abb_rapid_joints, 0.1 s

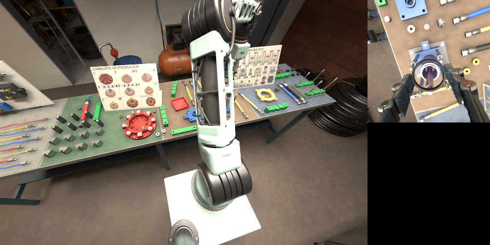R joints -2 42 -54 76 33 79 39, 514 -279 284, -1 1 -100, 100 -1 -1, 56. Torso joints 437. Base. Camera -10 116 702, 56 -15 -82, -26 -97 0
MoveAbsJ [-2.1,41.7,-54.3,76.4,33.3,79.0,38.7], vmax, fine, tool0;
g_MoveTo 56.1;
Set_torso [436.5];
Set_base [0.0,0.0,0.0];

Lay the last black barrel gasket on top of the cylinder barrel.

MoveAbsJ [1.4,42.8,-53.7,73.7,33.6,79.8,37.2], vmax, fine, tool0;
g_MoveTo 46.6;
Set_base [0.0,-0.1,0.0];
